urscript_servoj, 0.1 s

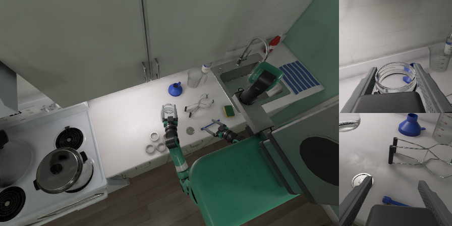R joints -11 -29 122 12 -37 -15, 309 -106 123, 79 28 -55, 35 -94 2, 80. L joints 3 -4 120 30 -43 -27, 466 145 278, 94 -28 -21, -29 -96 0, 62. Torso joints 557. Base. Camera 61 333 1181, 37 -18 -91, -36 -93 4
servoj([-0.2005, -0.4975, 2.1215, 0.2045, -0.6490, -0.2704]) # right
rq_move(1) # right
servoj([0.0606, -0.0642, 2.0918, 0.5225, -0.7471, -0.4776]) # left
rq_move(56) # left
set_torso([0.557])
set_base([0.000, 0.000, 0.0000])

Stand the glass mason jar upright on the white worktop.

servoj([-0.3947, -0.4132, 2.0053, 0.0714, -0.6825, -0.1024]) # right
servoj([0.0734, 0.0851, 1.8593, 0.6399, -0.7086, -0.6147]) # left
rq_move(88) # left
